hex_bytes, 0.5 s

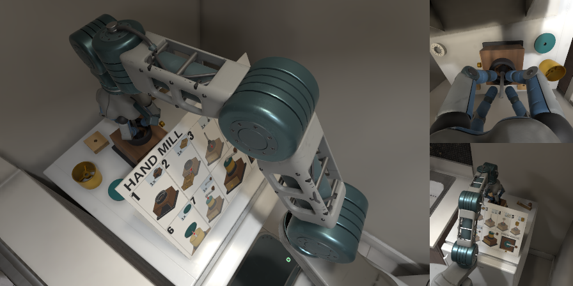R -178 552 368, -5 99 11, -100 -5 -3, 32, tips 0 -25 157, 25 0 157, 0 25 158, -25 0 157. Base. Camera 696, 4 87 49, 100 -5 0

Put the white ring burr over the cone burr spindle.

74C7DA56681C825BB28588007218008E68008008008E1800726800800800800800
